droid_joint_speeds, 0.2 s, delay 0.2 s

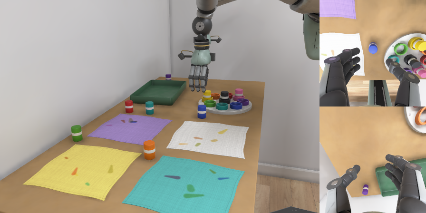R joints 112 37 -125 80 -72 21 40, 612 -321 157, 0 0 -100, 0 100 0, 61, tips 0 -40 145, 23 39 147, 0 38 147, -23 38 147. L joints 114 24 -120 111 -64 14 -96, 484 111 141, 0 0 -100, 0 -100 0, 63, tips 0 42 145, 23 -39 147, 0 -39 147, -23 -39 147. Torso joints 749. Base. Camera 134 1188 443, 43 -84 -33, -90 -44 -4

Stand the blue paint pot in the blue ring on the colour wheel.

[-0.03, -0.02, -0.11, -0.39, -0.01, 0.14, -0.35, 0.51, 0.000, 0.000, 0.000, 0.000, 0.000, 0.000, 0.000, 0.000, 0.000, 0.000, 0.000, 0.000, -0.11, -0.04, -0.09, -0.03, 0.10, -0.13, 0.00, 0.51, 0.000, 0.000, 0.000, 0.000, 0.000, 0.000, 0.000, 0.000, 0.000, 0.000, 0.000, 0.000, 0.002, 0.000, 0.000, 0.00]
